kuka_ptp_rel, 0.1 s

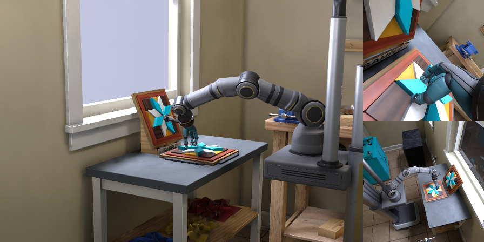R joints -32 61 -36 63 -5 70 104, 581 15 46, 0 1 -100, -3 -100 -1, 39, tips 13 12 105, 18 63 105, 3 64 106. Torso joints 514. Base. Camera -437 1891 527, 49 -86 -17, -87 -49 1

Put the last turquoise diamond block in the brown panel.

PTP_REL {A1 -0.15, A2 -1.31, A3 -0.30, A4 0.05, A5 -0.28, A6 1.04, A7 -0.63}
GRIP(47.5)
SET_thumb({thumb_x 0.0, thumb_y -1.6, thumb_z 0.0})
SET_index({index_x 0.0, index_y 4.6, index_z 0.0})
SET_middle({middle_x 0.0, middle_y 4.7, middle_z 0.0})
